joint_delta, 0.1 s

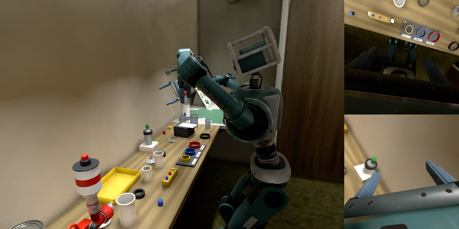R joints 119 64 -108 117 59 -35 -6, 564 -199 340, 85 39 -37, 51 -37 78, 110. L joints 138 26 -97 99 -46 98 -107, 346 69 386, 0 0 -100, 0 -100 0, 110. Torso joints 396. Base. Camera 66 1090 606, 32 -91 -28, -95 -32 -5

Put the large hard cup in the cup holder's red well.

R468516533495597348603500 L500500500501499499500500 B500500500
